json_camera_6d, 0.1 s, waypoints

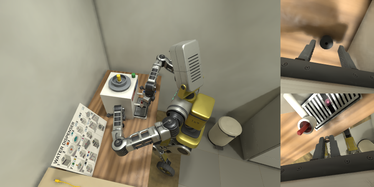R 69 86 1115, 1 66 76, 55 -64 54, 13. L -157 249 1132, 1 65 76, 19 -75 64, 60. Base. Camera 1066, -1 -65 -76
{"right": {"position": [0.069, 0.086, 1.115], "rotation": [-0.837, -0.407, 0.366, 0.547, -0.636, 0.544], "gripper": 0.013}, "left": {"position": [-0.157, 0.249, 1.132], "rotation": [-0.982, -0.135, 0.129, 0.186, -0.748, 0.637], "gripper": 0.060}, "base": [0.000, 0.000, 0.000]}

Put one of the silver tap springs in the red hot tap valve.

{"right": {"position": [0.054, 0.067, 1.094], "rotation": [-0.834, -0.416, 0.363, 0.552, -0.637, 0.538], "gripper": 0.000}, "left": {"position": [-0.157, 0.249, 1.131], "rotation": [-0.982, -0.135, 0.128, 0.186, -0.748, 0.637], "gripper": 0.060}, "base": [0.000, 0.000, 0.000]}
